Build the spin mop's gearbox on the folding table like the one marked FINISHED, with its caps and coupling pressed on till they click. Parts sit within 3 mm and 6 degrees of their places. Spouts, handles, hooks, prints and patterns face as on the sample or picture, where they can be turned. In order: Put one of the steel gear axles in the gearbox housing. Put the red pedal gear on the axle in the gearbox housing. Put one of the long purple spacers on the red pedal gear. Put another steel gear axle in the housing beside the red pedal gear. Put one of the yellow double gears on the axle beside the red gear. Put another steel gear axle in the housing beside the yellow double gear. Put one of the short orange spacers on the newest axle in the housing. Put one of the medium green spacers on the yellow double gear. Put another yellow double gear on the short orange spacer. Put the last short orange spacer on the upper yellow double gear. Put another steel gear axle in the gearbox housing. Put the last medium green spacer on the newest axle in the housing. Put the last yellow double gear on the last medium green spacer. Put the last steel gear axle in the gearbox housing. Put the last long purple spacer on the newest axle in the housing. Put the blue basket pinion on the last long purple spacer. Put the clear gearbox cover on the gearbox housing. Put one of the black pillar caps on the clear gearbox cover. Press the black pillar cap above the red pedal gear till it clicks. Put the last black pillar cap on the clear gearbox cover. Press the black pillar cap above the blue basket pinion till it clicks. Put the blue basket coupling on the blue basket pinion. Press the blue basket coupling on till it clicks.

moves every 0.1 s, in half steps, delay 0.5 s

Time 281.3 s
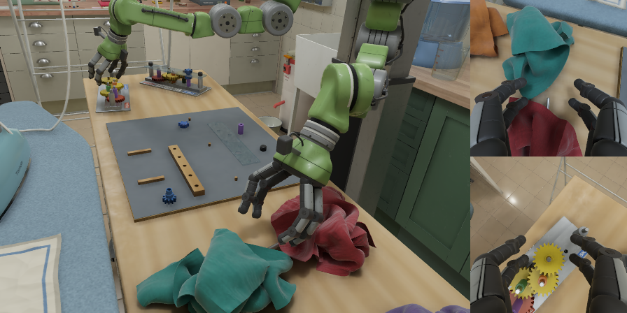C529 R394595552458588522546500589070t518457647i518543647m482543647r482457647e496546557 L521595366456581462435500576071t518546647i518459647m482459647r482541647e582565457

L504500501t500495500i500505500m500505500r500495500
Lt500495500i500505500m500505500r500495500
Lt500495500i500505500m500505500r500495500
Lt500495500i500505500m500505500r500495500
Lt500495500i500505500m500505500r500495500
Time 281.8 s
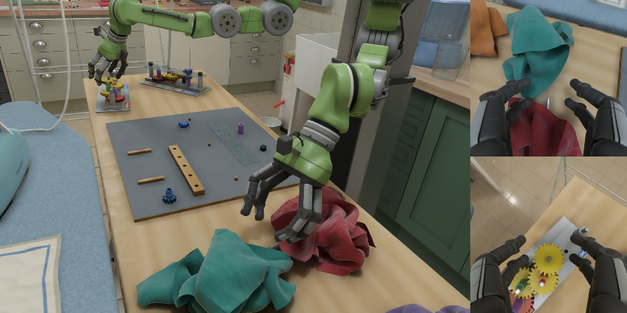C529 R394595552458588522546500589070t518457647i518543647m482543647r482457647e496546557 L521595366456581462435500576059t518540647i518465647m482465647r482535647e582565457

Lt500495500i500505500m500505500r500495500
Lt500494500i500505500m500505500r500495500
Lt500494500i500505500m500505500r500495500
Lt500494500i500505500m500505500r500495500
Lt500494500i500505500m500505500r500495500
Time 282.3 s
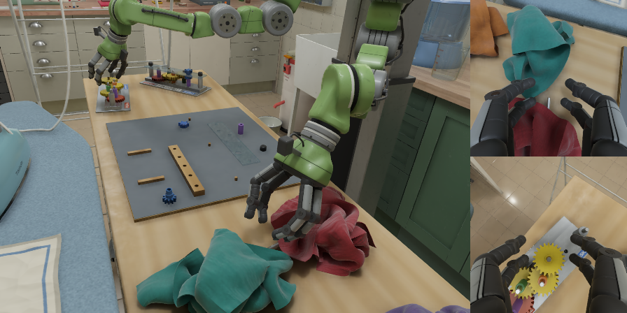C529 R394595552458588522546500589070t518457647i518543647m482543647r482457647e496546557 L521595366456581462435500576042t518531647i518473647m482473647r482527647e582565457

Lt500494500i500505500m500505500r500495500
Lt500494500i500505500m500506500r500495500
Lt500494500i500505500m500505500r500495500
Lt500494500i500506500m500506500r500494500
Lt500494500i500506500m500506500r500494500
